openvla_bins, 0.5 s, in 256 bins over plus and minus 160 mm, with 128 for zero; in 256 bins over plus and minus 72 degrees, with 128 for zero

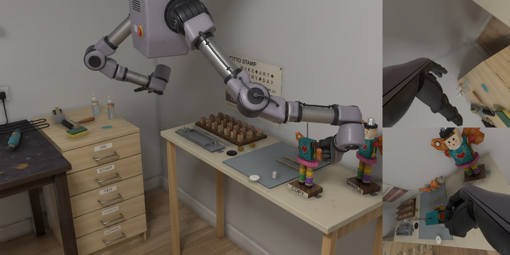R 443 65 1558, -66 4 75, 71 38 60, 0, tips 12 50 102, 21 42 101, 5 44 68, -11 40 60, -27 38 55. L -243 -190 2212, -83 29 47, -46 10 -88, 96, tips 15 12 123, 26 -105 124, 5 -106 125, -16 -106 122, -40 -102 103. Base. Camera 1643, -3 -93 -37

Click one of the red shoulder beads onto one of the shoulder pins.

134 131 121 128 128 128 45 122 96 140 131 160 142 128 128 132 128 128 131 128 128 131 128 128 128 128 128 128 255 128 128 128 128 128 128 128 128 128 128 128 128 128 128 128 128 128 128
